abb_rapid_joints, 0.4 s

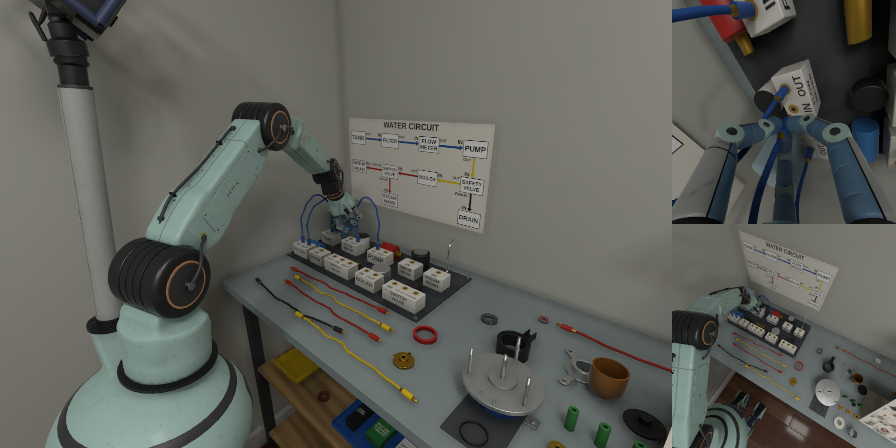R joints -21 43 76 -17 28 -94, 659 240 110, 45 8 -89, -56 80 -21, 7, tips 0 -11 146, 11 6 145, -10 7 146. Torso joints 274. Base. Camera -154 -593 590, 62 69 -38, 73 -68 -5
MoveAbsJ [-21.4,43.2,75.8,-16.8,28.0,-94.2], vmax, fine, tool0;
g_MoveTo 7.2;
Set_thumb [0.0,-11.1,145.5];
Set_index [10.6,5.6,145.1];
Set_middle [-9.8,6.5,145.7];
Set_torso [274.4];
Set_base [0.0,0.0,0.0];

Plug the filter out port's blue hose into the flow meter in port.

MoveAbsJ [-22.5,46.5,70.6,-18.9,30.0,-90.6], vmax, fine, tool0;
g_MoveTo 8.9;
Set_thumb [0.0,7.7,134.6];
Set_index [-12.6,-7.2,128.1];
Set_middle [13.9,-7.8,127.8];
